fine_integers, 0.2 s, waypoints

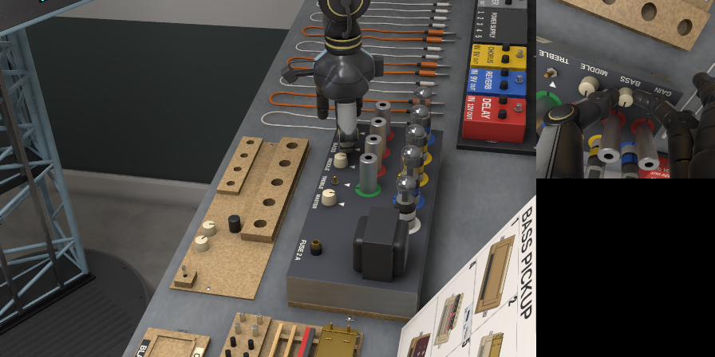R 692 370 72, 0 0 -100, -75 66 0, 14, tips 0 -19 174, 30 96 175, 0 18 176, -30 96 176. Camera 1508 -495 867, -62 52 -59, 68 73 -7
69207,37035,7227,-13009,28564,22,1390,0,-1939,17427,3034,9597,17531,0,1781,17601,-3034,9629,17574

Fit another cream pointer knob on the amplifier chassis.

69207,37055,6907,-13059,28609,33,6,0,545,16238,3034,9548,17546,0,-2017,15611,-3034,9521,17625
